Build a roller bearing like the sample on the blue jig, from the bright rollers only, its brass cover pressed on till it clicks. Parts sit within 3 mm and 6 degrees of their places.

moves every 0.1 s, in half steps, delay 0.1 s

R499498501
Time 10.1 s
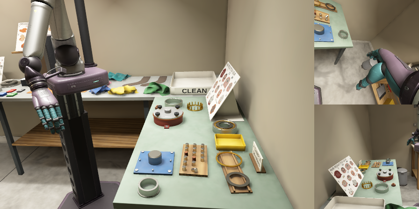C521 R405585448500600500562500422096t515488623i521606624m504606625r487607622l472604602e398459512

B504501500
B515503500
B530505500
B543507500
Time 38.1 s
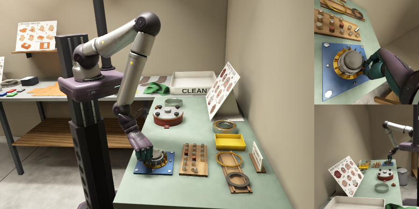C521 R484637458500600500568500427000t515536624i516559626m506544569r490541561l478541555e494505489

R497448500m500500502r500500502
R497448500m500500502r500500502l501500501
R497464500r500500502
Rm500500502r500500502
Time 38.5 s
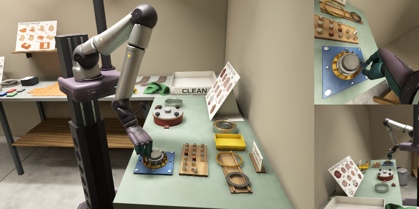C521 R484630458500600500568500427001t515536624i516559626m506544572r490541564l478541557e491497490

R497494500m500499502l500499501
hold
hold
Ri499500500l500500501
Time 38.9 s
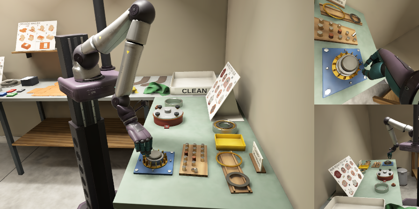C521 R484628458500600500568500427000t515536624i516559626m506543574r490541565l478540558e489494491

Rt500494501i499507501m500500504
Rt500480503i500522503m499504521
Rt500465502i504535501m498527543
Rt500461498i508537497m499549544l501499500
Rt501472496i506525496m500556526
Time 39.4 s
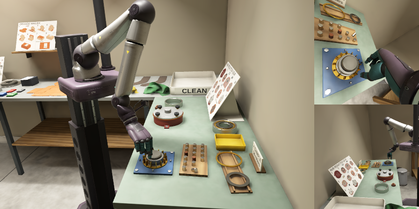C521 R484628458500600500568500427034t515516627i516581629m505549600r490541566l478540559e489494491

Ri504512497m502534506
Rm502517500
Rt500498499
Rm500504500
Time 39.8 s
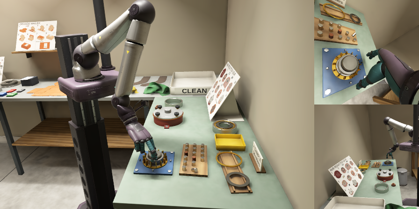C521 R484628458500600500568500427096t515489623i523605625m506603625r490541566l479539559e489494491

R499498504t500510501i500494501m500494499
R511490517501498501500t500517501i500488501m500489499l500500501
R528480537503494503500t500516501i500487500m500488500
R554476564501490504500t499513500i501489499m500487500
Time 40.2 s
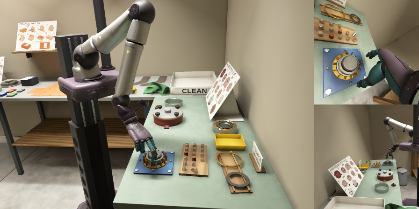C521 R485627458500600500568500427086t516498624i523598626m506599625r490541566l479539559e489494492

R573478586503486506500t499514500i501488500m500487500e509462603
R587484600503484509500t500514500i500487500m500488500e510468619
R592488603503484509500t500513500i500487500m500488500
R592490606503484509500t500510500i500488500m500488500
